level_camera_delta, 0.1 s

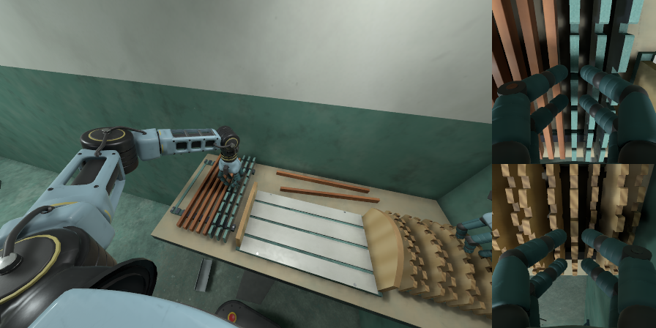R 605 459 161, 0 100 0, 96 0 -29, 15, tips 19 -15 131, 19 16 131, -19 16 131, -19 -16 131. L -63 547 452, 0 100 0, 96 0 -29, 12, tips 19 14 131, 19 -14 131, -19 -14 131, -19 14 131. Base. Camera 619, 0 70 71, 100 0 0

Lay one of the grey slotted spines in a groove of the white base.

R500500500500500500501t500500500i500500500m500500500r500500500 L499516500500500500500t500500500i500500500m500500500r500500500 B500500500
